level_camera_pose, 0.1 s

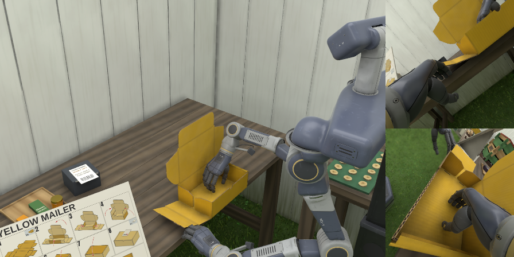R 112 1087 1422, -2 100 1, -68 0 -73, 54, tips 13 14 124, 20 84 125, 4 82 125, -13 82 122, -28 85 109. L 20 1111 1123, -39 76 52, 46 65 -61, 54, tips 15 -12 124, 21 -82 125, 4 -80 125, -13 -82 122, -28 -85 109. Base. Camera 1904, 0 50 87, 100 0 0
R528772605498600501432500427054t500500500i500500500m500500500r500500500l500500500 L505778531461576552546565439054t500500500i500500500m500500500r500500500l500500500 B500500500

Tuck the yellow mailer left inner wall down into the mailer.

R530777605500600500432500426039t502505501i501498501m500501501 L503767532467575557537566435056i500500499m499495501l500501500
